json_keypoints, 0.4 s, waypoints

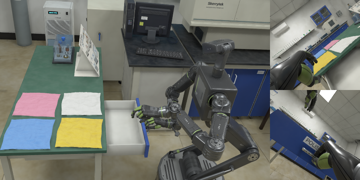R 403 9 694, 85 7 -52, 52 5 86, 0, tips 14 45 123, 17 54 125, 3 51 123, -10 43 56, -22 42 51. L 498 208 935, 58 -9 -81, -80 12 -58, 42, tips 15 -18 124, 24 -75 125, 6 -76 125, -10 -40 66, -21 -40 59. Base. Camera 666 1420 1918, -9 -83 -55, -99 5 9
{"right": {"points": [301.1, 1.3, 756.2, 398.2, 8.9, 685.5, 408.5, 9.9, 702.6], "thumb": [14.1, 44.7, 123.0], "index": [16.8, 54.0, 124.6], "middle": [3.4, 51.2, 123.4], "ring": [-9.9, 43.0, 55.9], "little": [-21.8, 41.7, 50.6]}, "left": {"points": [429.0, 218.8, 1032.5, 473.2, 212.0, 916.9, 523.2, 204.7, 953.2], "thumb": [15.0, -18.1, 124.2], "index": [23.9, -75.1, 125.2], "middle": [5.8, -75.5, 125.2], "ring": [-9.7, -40.2, 65.7], "little": [-21.5, -39.5, 59.5]}, "base": [0.0, 0.0, 0.000]}

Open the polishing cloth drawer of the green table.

{"right": {"points": [286.0, 0.7, 763.6, 383.4, 8.3, 693.1, 393.7, 9.2, 710.3], "thumb": [20.1, 77.6, 104.1], "index": [19.3, 35.6, 115.9], "middle": [5.2, 38.4, 115.1], "ring": [-10.0, 43.2, 55.7], "little": [-21.4, 41.7, 50.5]}, "left": {"points": [428.0, 217.9, 1034.0, 471.9, 211.2, 918.2, 522.2, 203.7, 954.6], "thumb": [14.7, -18.0, 124.0], "index": [23.9, -74.7, 125.2], "ring": [-9.8, -40.2, 65.5], "little": [-21.4, -39.6, 58.8]}, "base": [0.1, -0.1, 0.000]}
